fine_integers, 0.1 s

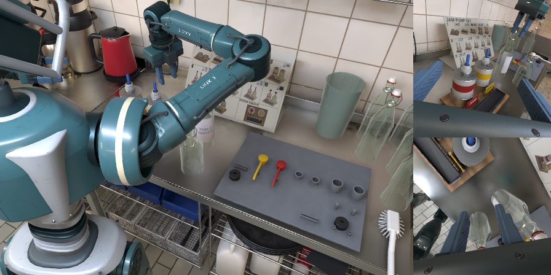R 445 -211 293, 13 -1 -99, 70 -71 10, 38. L 498 167 274, 24 -97 -10, -97 -24 -1, 110. Base. Camera -400 -401 819, 73 6 -68, 7 -100 0
44476,-21136,29257,28423,11724,1850,3795,49800,16732,27354,14587,-11606,13353,11000,0,0,0

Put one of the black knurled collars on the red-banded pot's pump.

41393,-23282,29255,27295,14437,1683,4395,49826,16752,27317,14597,-11605,13355,11000,3,2,0
